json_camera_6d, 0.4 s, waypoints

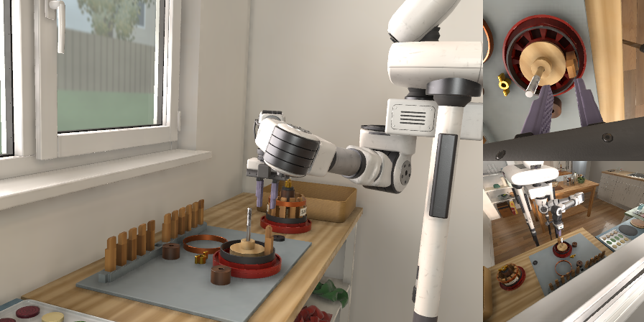R 68 117 1303, -6 99 14, 93 10 -36, 28. Base. Camera 494, 5 -99 -14
{"arm": {"position": [0.068, 0.117, 1.303], "rotation": [0.375, -0.108, 0.921, 0.925, 0.104, -0.364], "gripper": 0.028}, "base": [0.000, 0.000, 0.000]}

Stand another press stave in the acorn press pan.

{"arm": {"position": [-0.031, 0.106, 1.352], "rotation": [0.374, -0.101, 0.922, 0.926, 0.100, -0.364], "gripper": 0.028}, "base": [-0.001, 0.000, 0.000]}
